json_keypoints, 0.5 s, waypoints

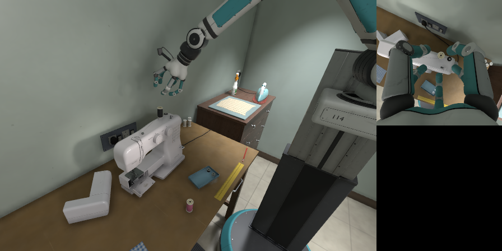R 274 -679 437, 17 -53 -83, -84 37 -41, 63, tips 0 -42 146, 36 -12 146, 23 31 146, -23 31 146, -36 -12 146. Camera 805 -138 676, -70 -51 -50, -62 78 7
{"arm": {"points": [253.9, -615.6, 537.1, 309.0, -694.2, 454.1, 239.7, -663.4, 420.4], "thumb": [0.0, -41.8, 146.2], "index": [36.5, -12.1, 146.1], "middle": [22.8, 30.8, 146.1], "ring": [-22.8, 30.8, 146.1], "little": [-36.4, -11.8, 146.1]}}

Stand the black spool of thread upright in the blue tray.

{"arm": {"points": [245.4, -631.8, 519.6, 296.2, -717.5, 440.6, 233.0, -678.3, 402.0], "thumb": [0.0, -39.7, 146.4], "index": [37.8, -12.5, 146.1], "middle": [23.8, 31.9, 146.1], "ring": [-23.8, 31.9, 146.1], "little": [-37.8, -12.5, 146.1]}}
